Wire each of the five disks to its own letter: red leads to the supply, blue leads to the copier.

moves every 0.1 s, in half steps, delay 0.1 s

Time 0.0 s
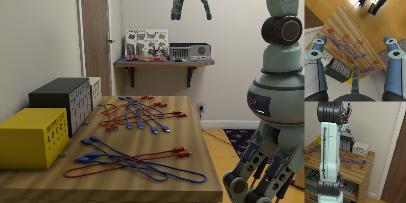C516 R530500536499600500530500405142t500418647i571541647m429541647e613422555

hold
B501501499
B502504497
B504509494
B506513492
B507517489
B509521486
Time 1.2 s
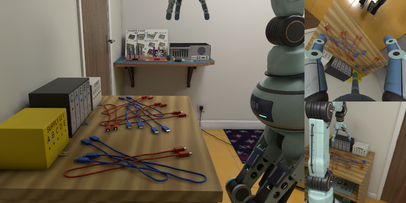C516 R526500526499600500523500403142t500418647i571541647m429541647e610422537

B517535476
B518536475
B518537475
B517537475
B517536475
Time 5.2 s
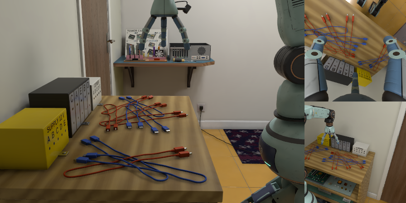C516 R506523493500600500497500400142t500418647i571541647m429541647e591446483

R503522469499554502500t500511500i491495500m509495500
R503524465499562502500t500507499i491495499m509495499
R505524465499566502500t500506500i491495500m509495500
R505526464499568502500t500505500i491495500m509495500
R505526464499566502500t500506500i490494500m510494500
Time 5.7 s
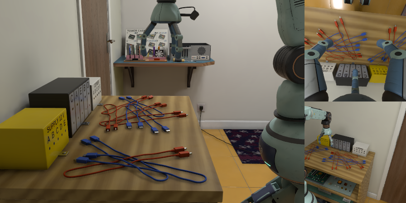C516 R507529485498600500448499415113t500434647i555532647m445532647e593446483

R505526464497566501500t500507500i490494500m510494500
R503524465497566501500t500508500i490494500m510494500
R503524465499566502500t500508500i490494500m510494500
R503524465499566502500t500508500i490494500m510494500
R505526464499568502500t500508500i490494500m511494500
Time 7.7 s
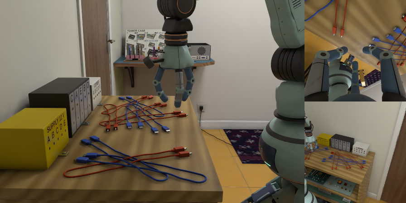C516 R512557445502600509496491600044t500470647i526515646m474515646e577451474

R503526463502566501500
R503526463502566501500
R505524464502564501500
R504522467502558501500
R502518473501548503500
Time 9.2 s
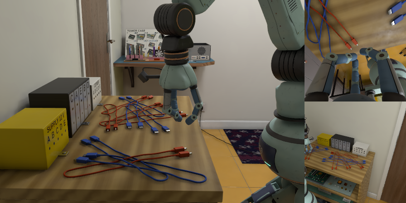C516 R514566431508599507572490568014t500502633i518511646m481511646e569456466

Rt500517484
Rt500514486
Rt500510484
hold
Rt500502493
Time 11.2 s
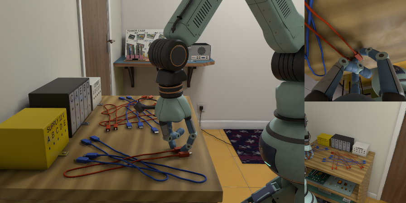C516 R511586430508599507571489569031t500528602i518510646m482510646e558464460

hold
hold
Ri501500501
Ri501499501
R502498501500498500500
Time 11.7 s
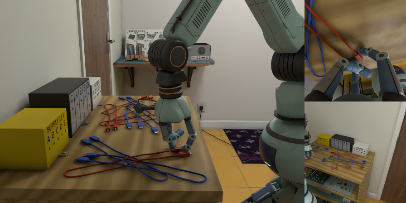C516 R511586430508599507571489569031t500528602i518511646m482510646e558465460

R504498501
hold
hold
Ri499501499
hold
Ri488494498m511494499
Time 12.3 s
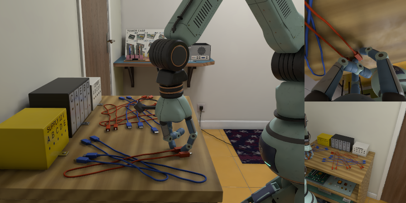C516 R511586430508599507571489570031t500528602i519510647m482510646e558464461

Ri483490491m517490491
Ri484490490m517490490
Ri483492489m517492489
Ri481497489m518495489
Ri478503488m520497489
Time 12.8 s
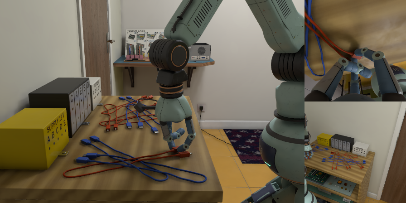C516 R511586430508599507571489570019t500528602i512500642m488503644e558464461

Rt500500499i479504489
Rt500500498
hold
hold
R505484504
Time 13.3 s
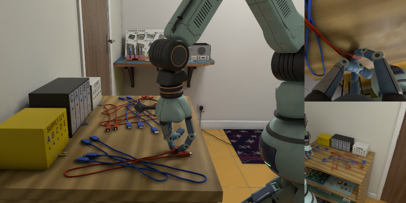C516 R511586430508599507571489570018t500528600i511500642m488505644e558464461

R510468512500498500500
R526464538503492499500
R543468561503486497500
R552478578504480495500
R555488587506478496500
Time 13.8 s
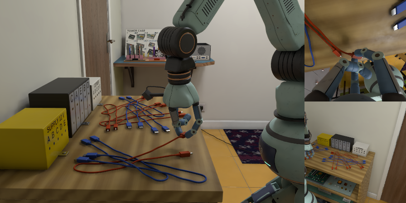C516 R518578440509599509565487575018t500528600i511500642m488505644e565458466

R553492591506478496500
R547494595506476496500
R535494599506474496500
R527492604505472498500
R518492603503474497500
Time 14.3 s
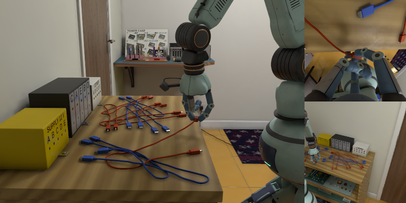C516 R530576467509598516546482587018t500528600i511500642m488505644e578451477

R515494602503474497500
R513494601504474500500
R511494594504476500500
R509496572503482499500
R504496546503488499500
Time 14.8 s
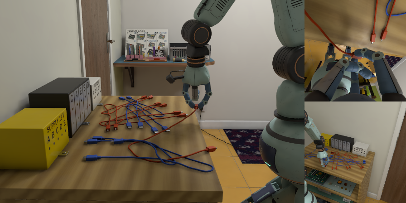C516 R534575494506598519524480595018t500528600i511500642m488505644e586448482

R502498524
R499500508502498501500
hold
hold
hold
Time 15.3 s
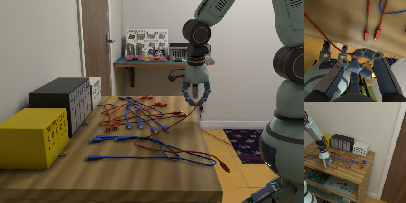C516 R534574498505598520520479596018t500528600i511500642m488505644e587447483

hold
hold
hold
hold
hold
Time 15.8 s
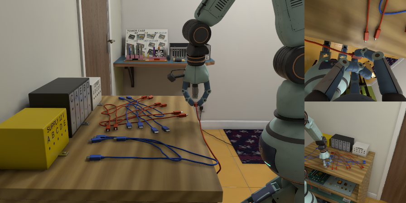C516 R534574498505598521520479596018t500528600i511500642m488505644e587447483

hold
hold
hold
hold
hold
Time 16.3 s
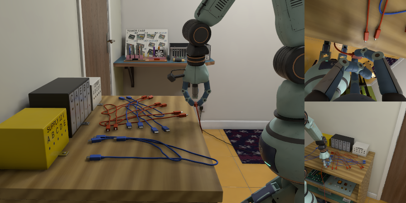C516 R534574498505598521520479596018t500528600i511500642m488505644e587447483

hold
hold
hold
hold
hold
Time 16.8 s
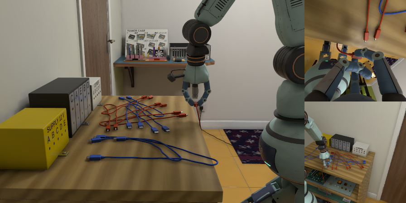C516 R534574498505598521520479596018t500528600i511500642m488505644e587447483

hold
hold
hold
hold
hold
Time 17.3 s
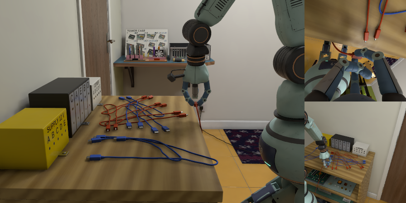C516 R534574498505598521520479596018t500528600i511500642m488505644e587447483

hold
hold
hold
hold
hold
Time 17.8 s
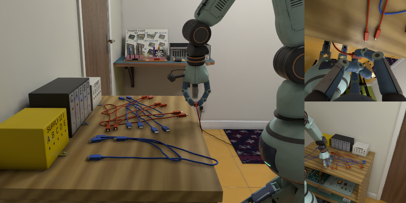C516 R534574498505598521520479596018t500528600i511500642m488505644e587447483

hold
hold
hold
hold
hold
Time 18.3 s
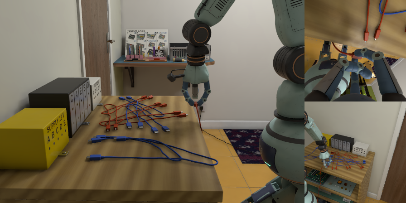C516 R534574498505598521520479596018t500528600i511500642m488505644e587447483

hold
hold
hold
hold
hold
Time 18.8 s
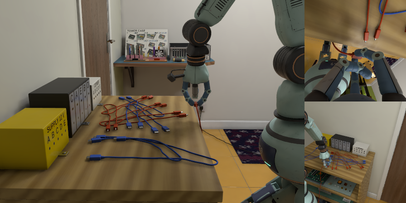C516 R534574498505598521520479596018t500528600i511500642m488505644e587447483

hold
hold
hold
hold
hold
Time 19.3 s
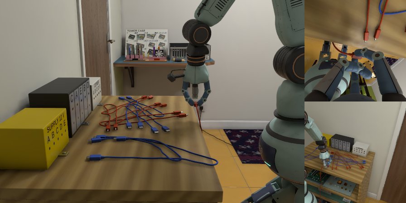C516 R534574498505598521520479596018t500528600i511500642m488505644e587447483

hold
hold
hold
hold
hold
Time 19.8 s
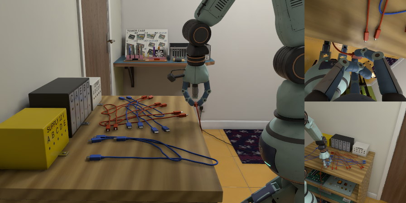C516 R534574498505598521520479596018t500528600i511500642m488505644e587447483

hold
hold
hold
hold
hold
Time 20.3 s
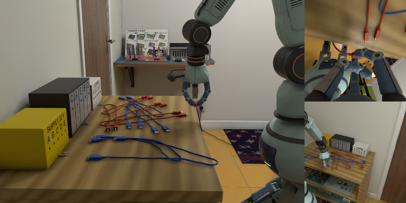C516 R534574498505598521520479596018t500528600i511500642m488505644e587447483

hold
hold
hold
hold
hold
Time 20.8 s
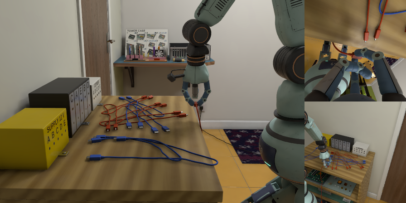C516 R534574498505598521520479596018t500528600i511500642m488505644e587447483

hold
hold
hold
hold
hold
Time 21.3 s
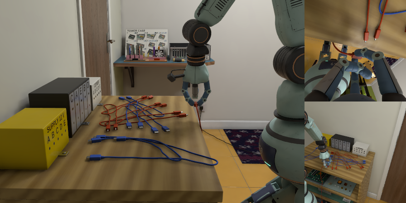C516 R534574498505598521520479596018t500528600i511500642m488505644e587447483

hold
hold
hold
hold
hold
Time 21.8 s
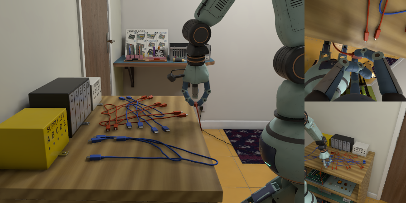C516 R534574498505598521520479596018t500528600i511500642m488505644e587447483

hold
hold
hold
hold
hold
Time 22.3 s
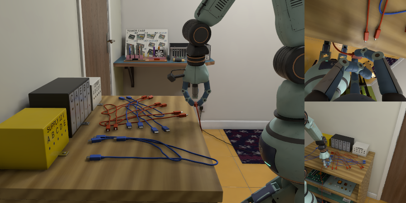C516 R534574498505598521520479596018t500528600i511500642m488505644e587447483

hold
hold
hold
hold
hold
R500500483500486500500
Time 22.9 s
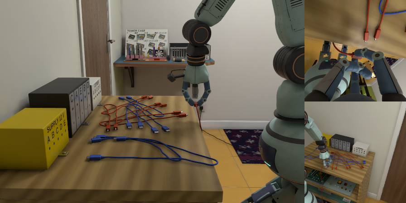C516 R534574498505598521520479596018t500528600i511500642m488505644e587447483

R500500461500472500500
R498498437500454500500
R498498420500440500500
R497500411498434499500
R497500411498432499500
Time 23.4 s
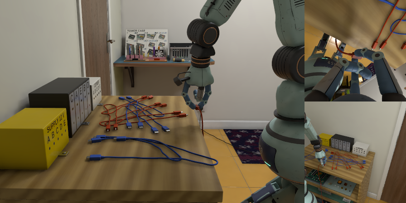C516 R534574486498598522488478597018t500528600i511500642m488505644e590447482

R495500412498430499500
R492500415498430499500
R479502426498430499500
R463502441498432499500
R436500461498438499500
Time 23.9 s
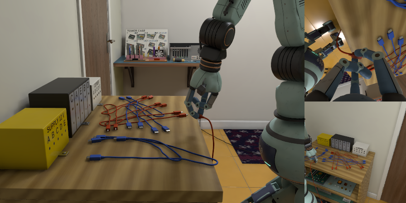C516 R531574463485598516431478569018t500528600i511500642m488505644e589447480

R415500476499444497500
R406502494501450498500
R404502504500458500500
R404500510499468502500
R406502511501480503500
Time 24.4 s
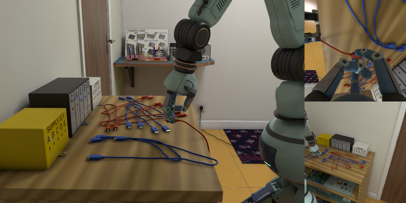C516 R509575457481598508406480527019t500528600i511500642m488505644e576451476

R408504512
R405504513
R405504513
R405504513
R403504514
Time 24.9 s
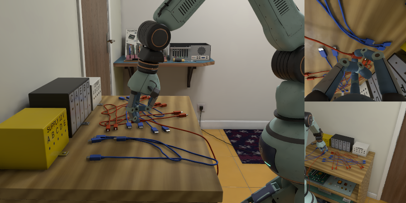C516 R482575460480598506404479518018t500528600i511500642m488505644e560460474

R405506513
R406508511
R413508510
R433510507
R456510503
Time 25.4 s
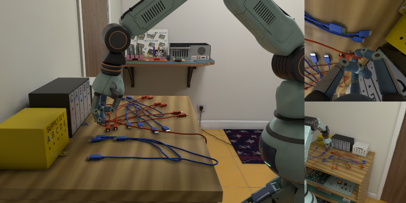C516 R456577463480598506404479518018t500528600i511500642m488505644e543475473

R476506502
hold
hold
hold
hold
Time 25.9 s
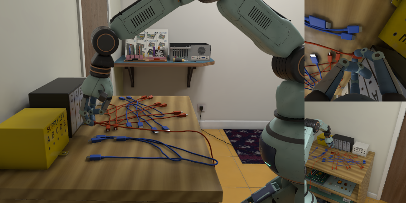C516 R450578464480598506404479518018t500528600i511500642m488505644e540479473

hold
R487498499500498500500
R475498499
R468500501
R471500502
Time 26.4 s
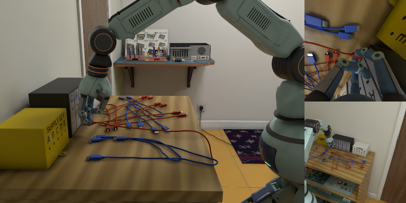C516 R448578463480598506404479518018t500528600i511500642m488505644e538481473

R483500500
hold
hold
hold
hold
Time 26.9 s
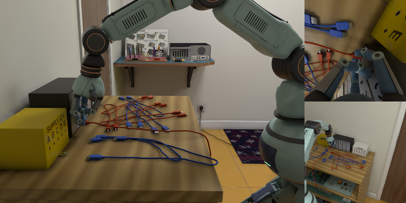C516 R444578463480598506404479518018t500528600i511500642m488505644e536484472

hold
hold
hold
R497500501500498500500t500500501
R495502502t500500502
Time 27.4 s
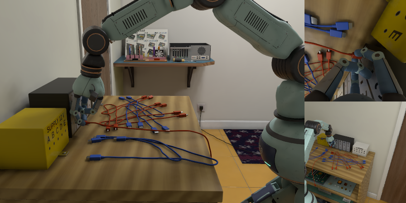C516 R444578463479598506404479517019t500528600i511500642m488505644e536484472

R493502502
R493500502499500502500
R494500500500500506500
R494500500501500515500t500500498
R495502502500500528500
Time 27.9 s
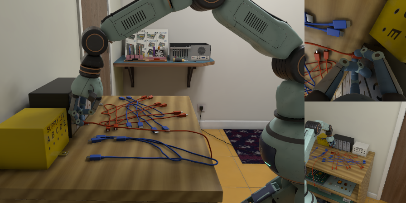C516 R442578464478597506404477517018t500528603i511500642m488505644e535485473

R495502502501500537500t500499496
R496500499501500526500t500499496
Rt500500499i480505490
Rt500501502
Rt500501503
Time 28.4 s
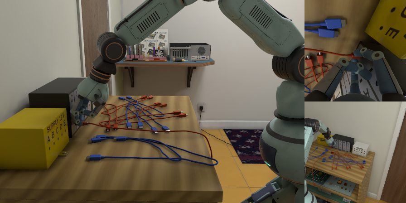C516 R441579464458591506411458517018t500527598i510498641m488504644e540478473

Rt500501503
hold
R496500500501500509500
R495500502502502524500
R496500500502500529500
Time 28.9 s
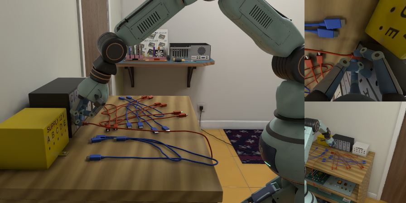C516 R441579464456590507412455517019t500528602i510498641m488504644e541477473

hold
R494498498
R494498498499500502500
hold
hold
